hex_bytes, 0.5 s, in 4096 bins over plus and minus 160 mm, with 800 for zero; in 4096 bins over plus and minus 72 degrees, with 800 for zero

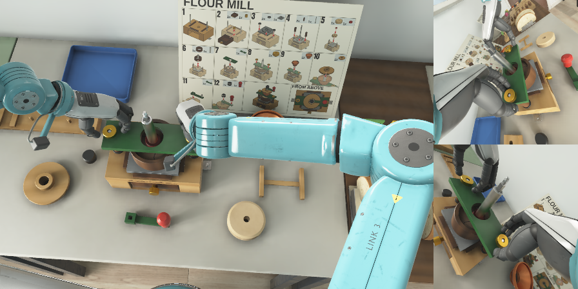R -42 750 365, 0 100 0, -35 0 94, 42, tips 15 19 124, 24 75 125, 6 75 125. L -221 750 378, -1 100 0, -94 -1 -35, 43, tips 15 -18 124, 24 -76 125, 7 -75 125. Base. Camera 918, 1 91 42, 100 -2 0

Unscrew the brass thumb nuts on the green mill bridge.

7F87FB7FE7FF809CE49078008008008008008008008008008058058017FA7FDCE38E0800800800800800800800800800800800800
